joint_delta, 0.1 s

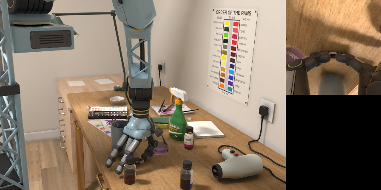R joints 82 78 32 126 58 -38 45, 342 -297 11, 0 0 -100, -99 -15 0, 11, tips 0 -19 159, 30 125 156, 0 15 161, -30 125 157. Torso joints 699. Base. Camera -241 -1180 566, 53 80 -27, 83 -55 1

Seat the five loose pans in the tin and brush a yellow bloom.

R500500500500500500500498t500500499i500496504m500499499r500495504 B500500500
